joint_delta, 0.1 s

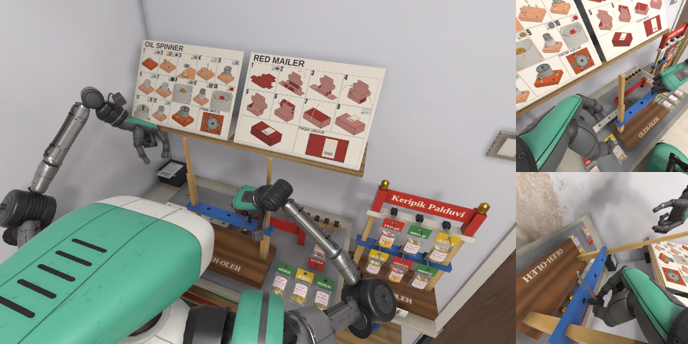R joints 65 54 -31 131 77 -82 -22, 451 -128 244, 48 -11 -87, 25 97 2, 6, tips 15 31 124, 16 58 125, 7 45 63, -10 43 56, -22 42 51. L joints 104 45 -49 83 104 -100 25, 493 164 396, -30 -30 -91, -85 51 12, 44, tips 15 -17 125, 23 -77 126, 6 -76 126, -10 -40 66, -21 -39 60. Torso joints 230. Base. Camera -146 -213 841, 80 8 -59, 12 -99 3

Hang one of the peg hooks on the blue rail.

R487506503505495512498494t502518494i503482493m500500500r500500500l500500500 L500500500500500500500499t500500500i500500500m500500500r500500500l500500500 B500500500
